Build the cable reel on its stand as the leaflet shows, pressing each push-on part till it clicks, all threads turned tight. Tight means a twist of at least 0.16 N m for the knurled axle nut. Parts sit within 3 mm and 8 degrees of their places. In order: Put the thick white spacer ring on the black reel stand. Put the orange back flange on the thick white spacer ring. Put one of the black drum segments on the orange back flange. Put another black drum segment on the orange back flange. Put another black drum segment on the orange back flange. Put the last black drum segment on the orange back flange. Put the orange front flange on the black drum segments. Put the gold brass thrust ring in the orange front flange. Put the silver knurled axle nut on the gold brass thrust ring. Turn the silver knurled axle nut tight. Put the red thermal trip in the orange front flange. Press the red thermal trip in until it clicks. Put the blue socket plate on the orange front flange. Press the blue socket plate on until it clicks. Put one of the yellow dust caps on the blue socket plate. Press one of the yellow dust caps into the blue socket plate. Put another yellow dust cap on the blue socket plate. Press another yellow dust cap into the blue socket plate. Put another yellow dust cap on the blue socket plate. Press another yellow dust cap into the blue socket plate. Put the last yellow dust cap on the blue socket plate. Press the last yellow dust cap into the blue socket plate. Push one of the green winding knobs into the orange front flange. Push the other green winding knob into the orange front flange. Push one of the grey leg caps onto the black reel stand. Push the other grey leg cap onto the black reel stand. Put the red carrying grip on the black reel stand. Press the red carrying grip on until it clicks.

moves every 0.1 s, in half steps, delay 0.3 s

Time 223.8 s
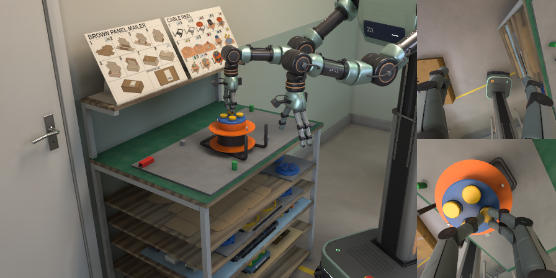C523 R519662719499600500474499597005t500488645i512510645m488510645e595606742 L563640592500600500463500593126t500575645i512426647m488426647e635597620

hold
R506514498
R508494500t500501500i500501501m500500501
R508482510498504498500t500497500i500505501m500504501
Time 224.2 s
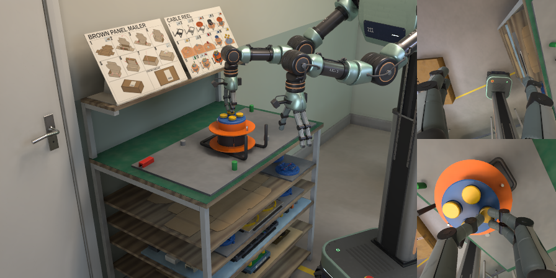C523 R518662718499600501474499597005t500488644i512510645m488510645e594605741 L563640592500600500463500593126t500575645i512426647m488426647e635597620

R514474530498510500500t500493501i500507501m500507501
R525478566500524500500m500507501
R537488596500536500500t500495501i500505501m500505501
R539496615500542500500t500491500i500510500m500510500
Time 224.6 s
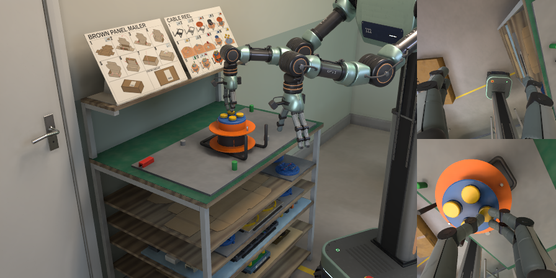C523 R519661719501600500476500597008t500487645i512512646m488512646e595607742 L561641591501600500463500593126t500575645i512426647m488426647e635597620

R534498618500544500500t500492500
R533500616500544500500i500506500
R535502616500544500500
R537506616500544500500
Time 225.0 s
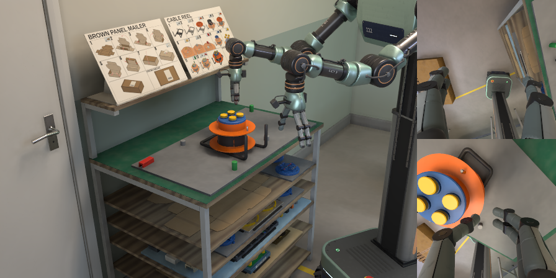C523 R526658740500600500502500600026t500478645i512521647m488521647e601614757 L563640592500600500463500593126t500575645i512426647m488426647e635598620

R537510616500544500500
R537518614500544498500
R537528614500546498500
R535540606500544500500
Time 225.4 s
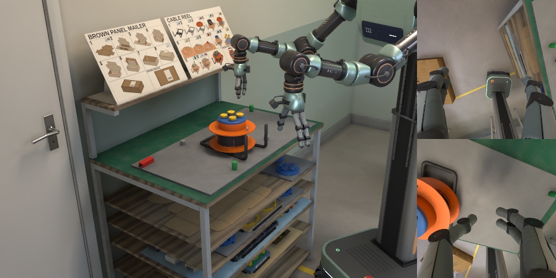C523 R532660764500600500533500594033t500474645i512525647m488525646e608615780 L562641592500600500463500593126t500575645i512426647m488426647e635598620

R533546604500544500500
R533550604500544500500
R533552604500544500500
R535552602500542502500
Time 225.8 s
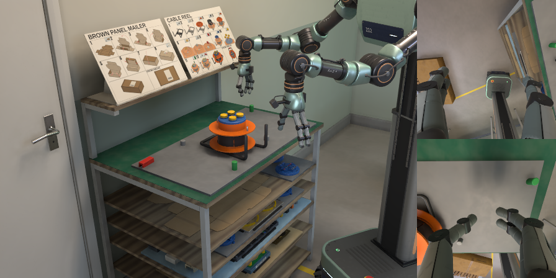C523 R539667788500600500562500579034t500474645i512525647m488525646e617609800 L562641592500600500463500593126t500575645i512426647m488426647e635598620

R535550602502542502500
R533546596502540500500
R527540580500534500500
R517524548500522500500
